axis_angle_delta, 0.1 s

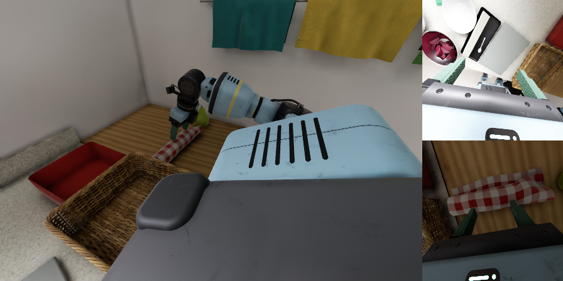R 407 -611 999, 34 -5 -94, -15 -99 0, 70. L 483 123 1354, 0 -1 -100, 0 -100 1, 110. Base. Head -72 36. Camera 109 -83 1390, 25 -77 -59, -95 -31 0

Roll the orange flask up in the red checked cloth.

right position: -1.2 0.1 0.0; rotation: 0.47 0.87 0.14 0.3
left position: 0.0 0.0 0.0
base: 0.0 0.0 0.0
